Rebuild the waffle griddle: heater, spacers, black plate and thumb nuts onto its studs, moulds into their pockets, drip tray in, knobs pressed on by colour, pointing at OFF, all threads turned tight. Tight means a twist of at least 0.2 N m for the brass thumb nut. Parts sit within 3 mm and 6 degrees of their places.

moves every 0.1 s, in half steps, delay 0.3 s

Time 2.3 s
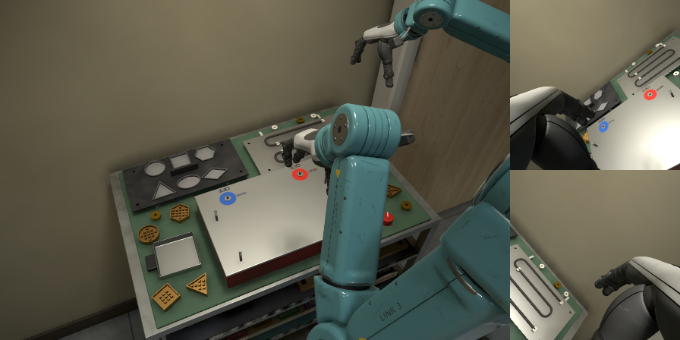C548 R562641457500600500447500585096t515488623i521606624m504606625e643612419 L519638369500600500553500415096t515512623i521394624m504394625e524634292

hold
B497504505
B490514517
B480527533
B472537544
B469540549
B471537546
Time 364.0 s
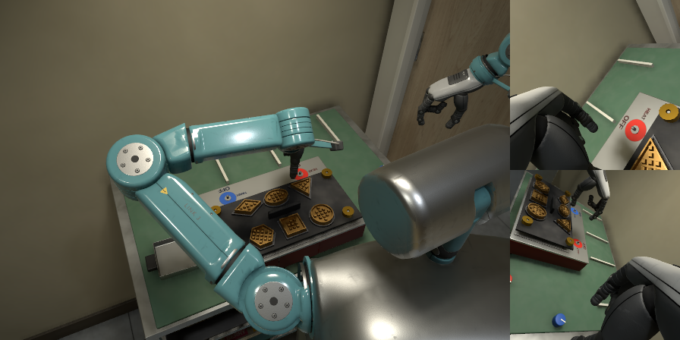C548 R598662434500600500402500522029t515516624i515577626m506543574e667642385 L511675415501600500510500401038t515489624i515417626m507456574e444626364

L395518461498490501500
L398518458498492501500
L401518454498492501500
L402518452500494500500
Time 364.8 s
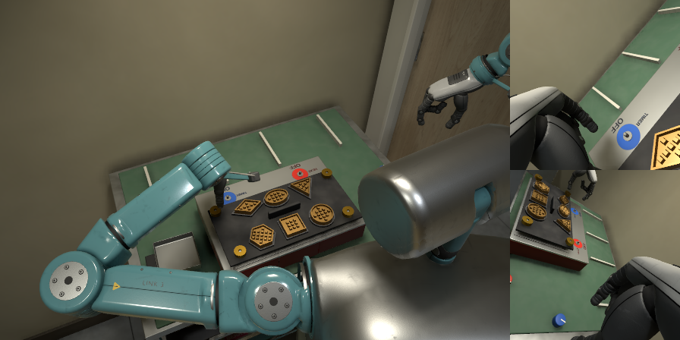C548 R598661434500600499402500522029t515516624i515577626m506543574e667642385 L468682399501600500522500402038t515489624i515417626m507456574e425650322

L409518436498494501500e535556412
L413522435500494500500e541550418
L420534436501492502500e545544427
L439556453499492503500e542538441
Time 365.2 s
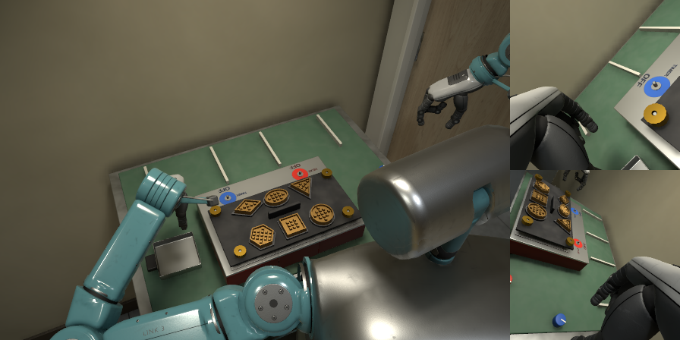C548 R598662434500600499402501522029t515516624i515577626m506543574e667643385 L448686386500600500526500403038t515489624i515417626m507456574e428665300

L461574472498494501500e536530454
L482570487e526518467
L496552495500498500500e516512481
L502528499
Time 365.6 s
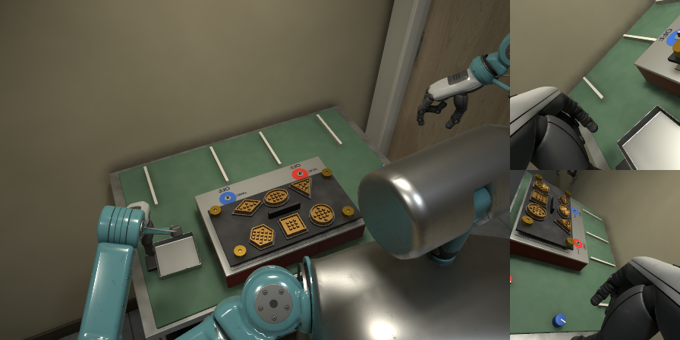C548 R598662433500600499402500522029t515516624i515577626m506543574e667643385 L432694374500600500531500405038t515489624i515417626m507456574e438675285

hold
hold
hold
L500514500501498502500t500497500i500501500
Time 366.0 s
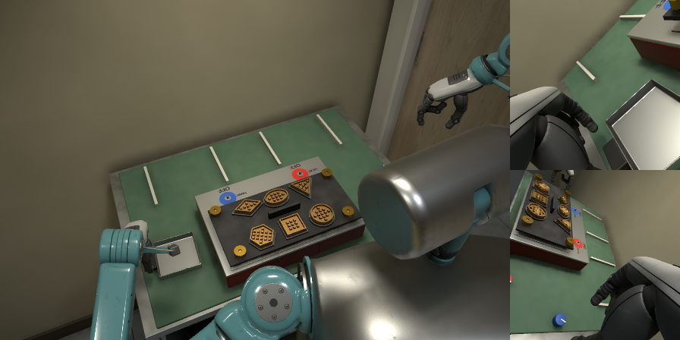C548 R598662433500600500402501522029t515516624i515577626m506543574e667643385 L430705372501600500532500405038t515489624i515417626m507456574e442678280

L500528500t500495500i500504500
L499532498
L499526498t500496500i500504500
L500518500t500496500i500505500
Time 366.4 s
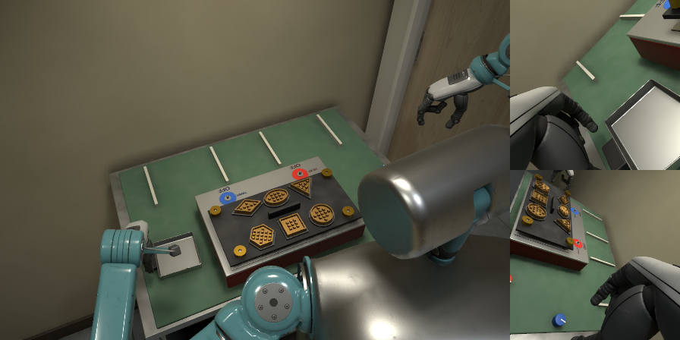C548 R598661434500600500402501522029t515516624i515577626m506543574e667643385 L430706372500600500533500405038t515489624i515417626m507456574e442678280

L500510500i500505500
Lt500497500i500506500e503506501
Lt500496500i500506500
Lt500496500i500507500
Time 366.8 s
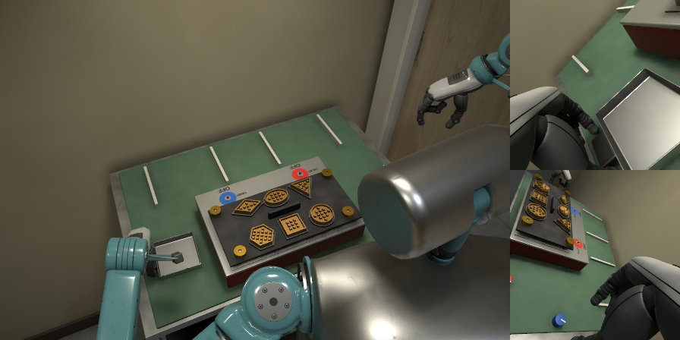C548 R598661433500600500402501522029t515516624i515577626m506543574e667643385 L430711372500600500533500406031t515484624i515421626m507456574e443678278

Lt500496500i500507499
Lt501492499i501510498
Lt502474493i503526491m500500498
Lt505458484i507539482m500500497
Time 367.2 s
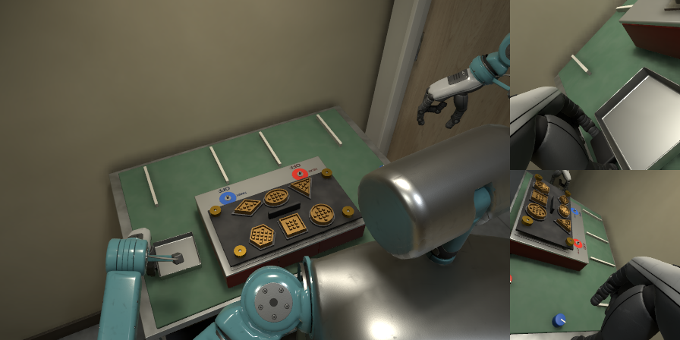C548 R598661433500600500402501522029t515516624i515577626m506543574e667642385 L430712372500600500533500406024t515480624i515428626m507456574e444679278

Lt505454480i508543478
L500496500t505454479i509544477m500500497
L500478500m500500497
L501456502500502500500t505455480m500500497
L501428502501512502500m500500497e482484520
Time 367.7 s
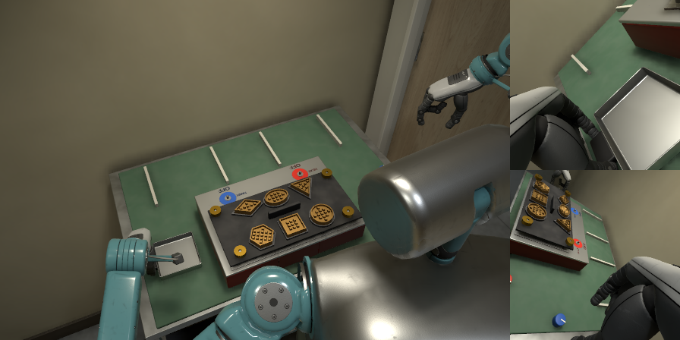C548 R598661433500600500402501522029t515516624i515577626m506543574e667643385 L430712372500600500533500406020t515478624i515431625m507456571e444679278

L501404502499522503500e475484525
L501392504501528502500m500500497e469478537
L506394510500532500500e463470544
L521414533500534500500m500500497
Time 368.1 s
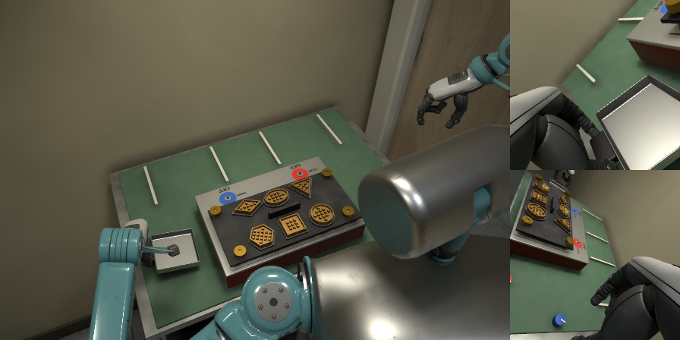C548 R598661434500600500402501522029t515516624i515577626m506543574e667643385 L430701372499600500528501404020t515478624i515430625m507456567e441677280

L535438557501536502500
L547466578501534502500
L554488591501532502500m500499499
L558500596501532502500
